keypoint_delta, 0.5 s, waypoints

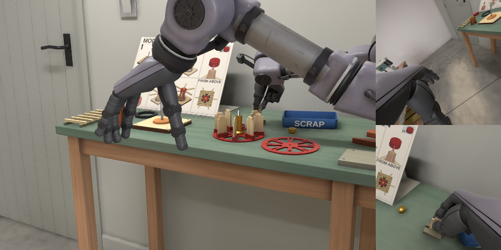R 207 313 1394, -29 94 18, 53 0 84, 0, tips 15 40 124, 21 53 125, 5 53 125, -11 41 62, -27 38 56. L -66 201 694, 0 100 0, 85 0 -53, 96, tips 15 12 123, 26 -106 124, 5 -106 125, -16 -106 122, -40 -102 103. Base. Camera 1190, -1 25 97, 100 3 0

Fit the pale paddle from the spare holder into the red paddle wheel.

R500459500t504526488i499486494m500487493r500501495l500501497 Lt500500500i500500500 B500500500
